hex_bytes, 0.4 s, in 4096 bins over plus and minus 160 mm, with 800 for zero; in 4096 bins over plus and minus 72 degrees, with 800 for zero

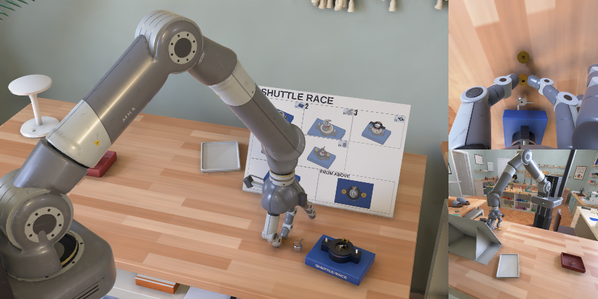R 109 989 1145, 0 100 0, 56 0 83, 13, tips 0 -19 175, 30 113 167, 0 17 177, -30 113 166. Base. Camera 1013, -2 54 84, 100 3 0

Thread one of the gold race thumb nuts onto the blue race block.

7FF8017E6800800800FFE8008008008007888498007EF80180078084E800800800
